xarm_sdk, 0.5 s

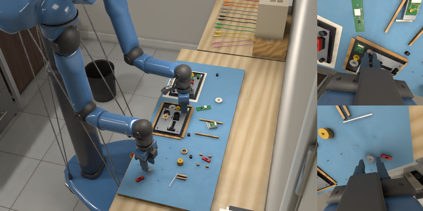R 385 -311 63, 0 0 -100, -26 -97 0, 36. L 446 42 63, 0 0 -100, 26 -97 0, 12. Base. Camera 821 -1246 1400, -26 67 -70, 95 30 -7
right.set_servo_cartesian([384.8, -311.3, 63.1, -179.7, -0.1, -14.9])
right.set_gripper_position(325)
left.set_servo_cartesian([445.8, 42.4, 63.1, 180.0, 0.0, 15.2])
left.set_gripper_position(107)
base.move(0.0, 0.0, 0.0)

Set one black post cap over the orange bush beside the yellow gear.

right.set_servo_cartesian([385.6, -311.8, 52.6, -179.7, -0.1, -15.0])
left.set_servo_cartesian([444.5, 43.5, 55.6, 179.9, -0.1, 15.2])
left.set_gripper_position(2)
base.move(0.1, -0.1, 0.0)
